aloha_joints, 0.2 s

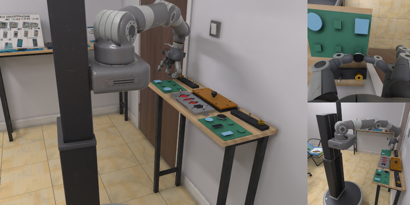R joints -44 81 15 34 -33 86 -70, 513 570 890, -18 0 -98, -10 100 2, 27, tips 0 -27 158, 30 110 168, 0 23 160, -30 110 168. Torso joints 885. Base. Camera -132 -935 1427, 31 86 -40, 95 -32 3
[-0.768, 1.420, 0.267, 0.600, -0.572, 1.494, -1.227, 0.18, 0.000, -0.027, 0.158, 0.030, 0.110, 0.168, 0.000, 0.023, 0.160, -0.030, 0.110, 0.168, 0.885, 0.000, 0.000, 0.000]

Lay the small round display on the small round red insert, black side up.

[-0.706, 1.295, 0.299, 0.843, -0.551, 1.341, -1.259, 0.08, 0.000, -0.021, 0.156, 0.030, 0.102, 0.173, 0.000, 0.015, 0.157, -0.030, 0.102, 0.173, 0.885, 0.000, 0.000, 0.000]
